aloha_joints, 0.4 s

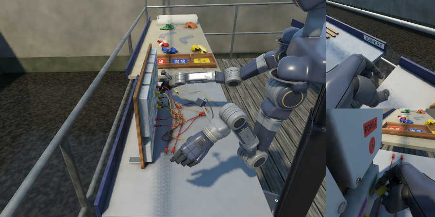R joints 6 57 -41 33 -15 -53 114, 779 -224 89, 56 16 -81, 37 -92 8, 0, tips 0 41 119, 21 58 125, 7 44 68, -10 41 60, -21 40 55. L joints 26 15 24 131 2 -93 41, 379 459 243, 61 -8 -79, -17 -98 -3, 15, tips 15 -26 124, 15 -68 126, 6 -44 74, -10 -40 66, -21 -39 59. Torso joints 613. Base. Camera 147 1010 809, 38 -76 -53, -90 -43 -3
[0.455, 0.261, 0.424, 2.280, 0.043, -1.615, 0.719, 0.15, 0.015, -0.026, 0.124, 0.015, -0.068, 0.126, 0.006, -0.044, 0.074, -0.010, -0.040, 0.066, -0.021, -0.039, 0.059, 0.097, 0.997, -0.720, 0.571, -0.255, -0.924, 1.990, 0.00, 0.000, 0.041, 0.119, 0.021, 0.058, 0.125, 0.007, 0.044, 0.068, -0.010, 0.041, 0.060, -0.021, 0.040, 0.055, 0.613, 0.000, 0.000, 0.000]

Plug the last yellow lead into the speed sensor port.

[0.457, 0.260, 0.426, 2.283, 0.047, -1.615, 0.718, 0.15, 0.015, -0.026, 0.124, 0.015, -0.068, 0.126, 0.006, -0.043, 0.074, -0.010, -0.040, 0.065, -0.021, -0.039, 0.059, 0.182, 0.903, -0.720, 0.724, -0.268, -0.896, 1.989, 0.19, 0.017, 0.024, 0.125, 0.015, 0.068, 0.125, 0.006, 0.044, 0.074, -0.010, 0.041, 0.066, -0.021, 0.039, 0.060, 0.614, 0.000, 0.000, 0.001]
